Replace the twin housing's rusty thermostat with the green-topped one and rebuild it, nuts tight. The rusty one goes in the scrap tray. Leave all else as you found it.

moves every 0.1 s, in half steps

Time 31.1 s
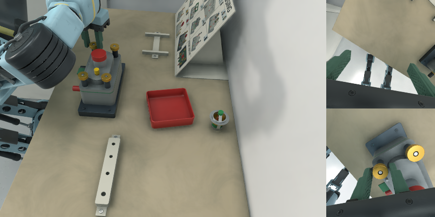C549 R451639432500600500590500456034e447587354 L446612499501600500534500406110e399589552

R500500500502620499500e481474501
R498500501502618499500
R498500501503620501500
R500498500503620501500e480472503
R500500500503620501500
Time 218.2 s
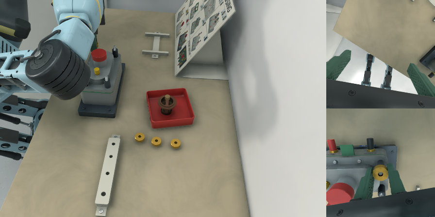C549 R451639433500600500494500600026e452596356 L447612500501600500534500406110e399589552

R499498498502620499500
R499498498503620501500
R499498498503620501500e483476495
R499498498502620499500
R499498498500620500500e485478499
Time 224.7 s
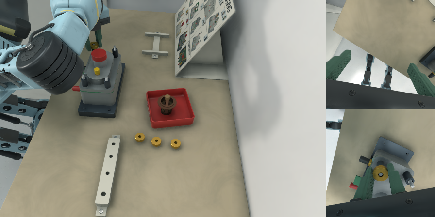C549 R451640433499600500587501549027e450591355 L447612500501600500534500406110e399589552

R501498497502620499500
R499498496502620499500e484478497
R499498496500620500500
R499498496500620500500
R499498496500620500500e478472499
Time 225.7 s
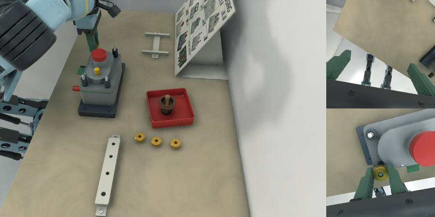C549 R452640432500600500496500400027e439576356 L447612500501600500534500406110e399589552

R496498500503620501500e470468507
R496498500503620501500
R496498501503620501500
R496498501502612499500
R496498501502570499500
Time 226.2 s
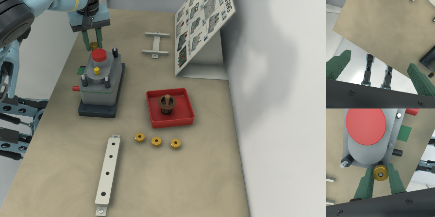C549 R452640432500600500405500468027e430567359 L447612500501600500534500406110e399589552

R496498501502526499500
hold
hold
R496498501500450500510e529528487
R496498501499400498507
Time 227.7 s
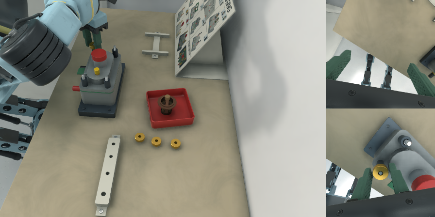C549 R451639432500600500585500447034e446586354 L447612500501600500534500406110e399589552

R500500500498382501500
R500500500498380501500e518526504
R500500500497380499500
R500500500497380499500e517526505
R500502500497380499500
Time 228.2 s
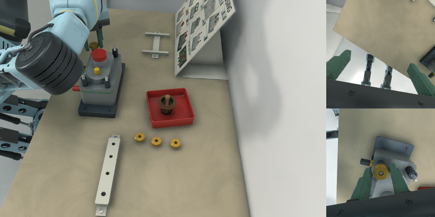C549 R451639432500600500585500552034e451593355 L447612500501600500534500406110e399589552

R500502500498380501500e514524503
R500500500498380501500
R502500499498380501500e515526505
R500500500499380498500
R500500500499380498500e513524506
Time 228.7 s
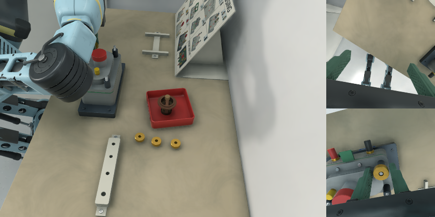C549 R451639432500600500490500600034e454599356 L447612500501600500534500406110e399589552

R500500500498382501500
R500502500498382501500e513526506
R500502500498380501500
R500500500497386499500e512524510
R500498500499430498500
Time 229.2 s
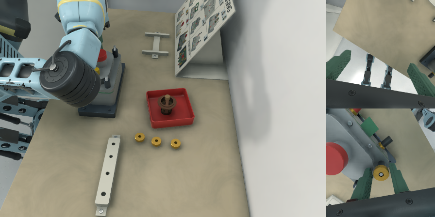C549 R451639432500600500407500537034e457606358 L447612500501600500534500406110e399589552

R500500500500474500500
hold
hold
R500500500500550500466
R500500500500600500500
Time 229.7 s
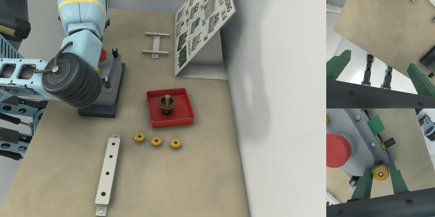C549 R451639432500600500408500539028e457605358 L447612500501600500534500406110e399589552

R500500500502620499500
R502500499502620499500
R502500499502620499500e487476494
R502500499502620499500
R502500499502622499500e487478494
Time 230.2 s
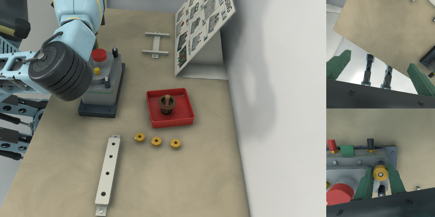C549 R451640433500600499494501600027e453598356 L447612500501600500534500406110e399589552

R502500499502622499500
R501500497504620499500e485478493
R501500497504620499500
R501500497502620499500e485478495
R501500497502620499500
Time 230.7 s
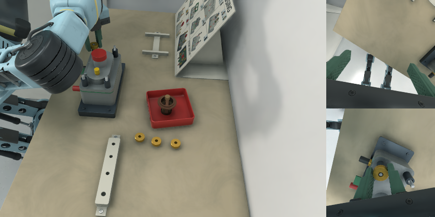C549 R451640433500600500587501549027e450591355 L447612500501600500534500406110e399589552

R501500497502620499500e483478495
R499500498502620499500
R499498498502620499500
R499498496502620499500e482476498
R499498496502620499500
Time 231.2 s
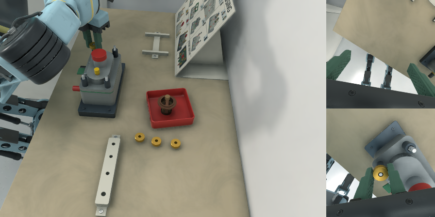C549 R451640433500600500582500443027e445585355 L447612500501600500534500406110e399589552

R497498497501620502500
R497498499501620502500
R497498499503620501500e476470505
R498498501502622499500
R500498500500622500500
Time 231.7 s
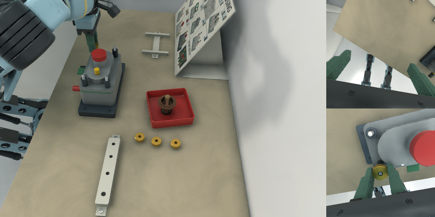C549 R451640432500600500487500401027e438576356 L447612500501600500534500406110e399589552

R500498500503624501500e469466509
R500500500503622501500
R497500499502620499500
R497500499500616500500
R497498499500572500500
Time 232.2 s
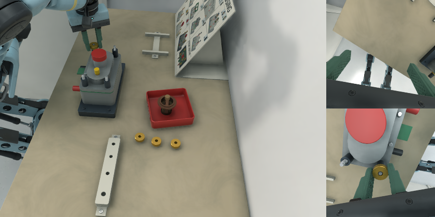C549 R451640433500600500406500466027e429566360 L447612500501600500534500406110e399589552

R499498498500530500500
hold
hold
R497498499500500500513
hold
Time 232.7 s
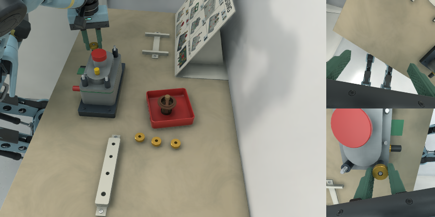C549 R452640433501600500402501479027e428565361 L447612500501600500534500406110e399589552

hold
R499500498
R500496500500496500500e511510494
R500474500500474500500e516518486
R504450494498450501500e514520480
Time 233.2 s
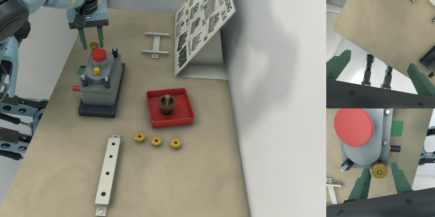C549 R451639432501600500403501476040e429567359 L447612500501600500534500406110e399589552

R521448471498424501500
R540458447498406501500
R556476426498400501500
R565490415498402501500
R566502412498406501500e516570439
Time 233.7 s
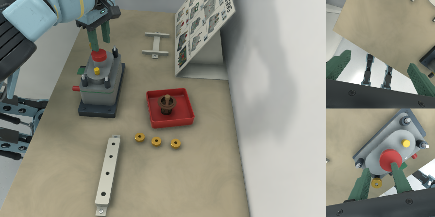C549 R460628420500600500448500415040e433579345 L447612500501600500534500406110e399589552

R565508415499410498500
R563512417499410498500
R562516420497412499500
R562518420497412499500
R562520420497412499500
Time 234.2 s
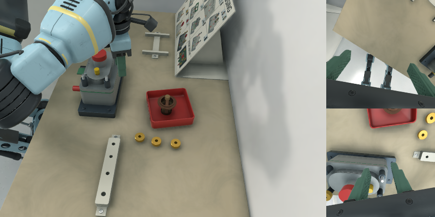C549 R479631395500600501536501407040e435594333 L447612500501600500534500406110e399589552

R560524420498414501500
R559526423498414501500e505538483
R558532426497416499500e505538485
R557536428499416498500
R556544431499414498500
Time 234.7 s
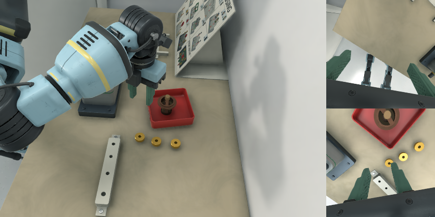C549 R494638375499600501592501461040e435604329 L447612500501600500534500406110e399589552

R551554436499410498500
R545564443497410499500
R531566463499420498500
R517560481499436498500
R506536493499464498500
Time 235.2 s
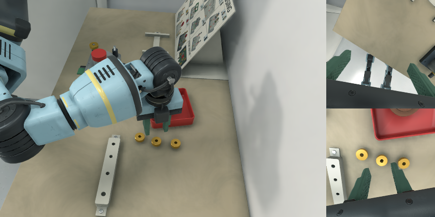C549 R504654362499600500594501533040e436610327 L447612500501600500534500406110e399589552

R502514499499488498500
hold
hold
hold
hold
R501524504
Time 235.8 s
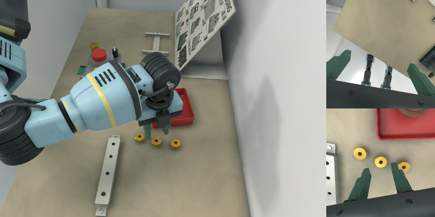C549 R504656362500600500592500538040e436611326 L447612500501600500534500406110e399589552

R501548504
R501554502
R500544500
R500526500
hold
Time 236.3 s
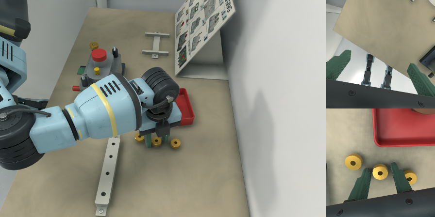C549 R504667363500600500593500538040e436614326 L447612500501600500534500406110e399589552

hold
hold
R500500500500500500460
hold
hold
hold
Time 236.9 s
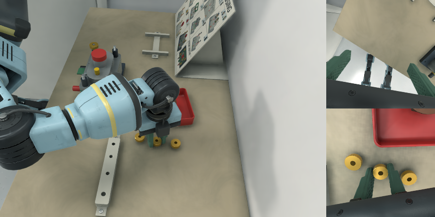C549 R504667363500600500593500538026e436614326 L447612500501600500534500406110e399589552

R500484500500490500500
R500458500500472500500
R484432514500452500500e498490501
R458418537500434500500
R437416555500422500500
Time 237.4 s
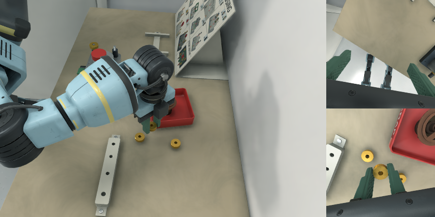C549 R499652368500600500570500571026e435612326 L447612500501600500534500406110e399589552

R424418566500418500500
R419424570498418501500
R418428573498420501500
R416434573501420502500
R412444575501418502500
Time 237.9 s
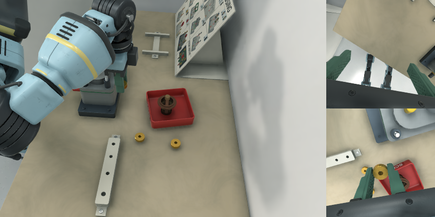C549 R477633387501600500502500600026e433604327 L447612500501600500534500406110e399589552

R424468566501418502500e508480516
R444500550499418503500e510496511
R467524531499420503500
R486530514500420500500
R497530503500428500500
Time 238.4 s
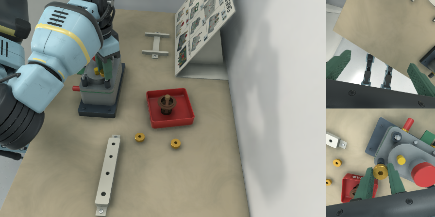C549 R466634396500600499438501579026e435603329 L447612500501600500534500406110e399589552

R500526500500442500500
R498520501501460502500
R498510501501482502500
hold
hold
hold
